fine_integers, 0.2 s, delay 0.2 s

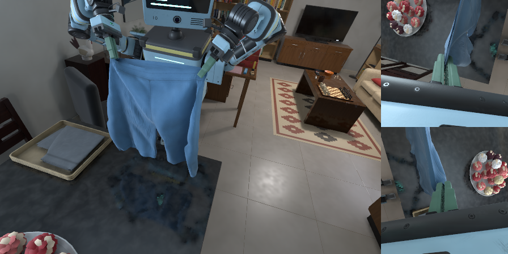R 493 -69 1352, 37 43 -82, 91 1 42, 3. L 487 274 1354, 39 -42 -82, -90 -1 -43, 4. Base. Camera 1115 421 1610, -77 -20 -60, -32 94 10
49277,-6931,135206,-19877,-22271,-9378,313,48740,27358,135379,-20143,22060,-9483,384,0,0,0

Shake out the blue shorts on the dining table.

51066,-6892,140004,-20037,-22331,-9332,0,50629,26960,140074,-20159,22063,-9497,601,-4,9,-1
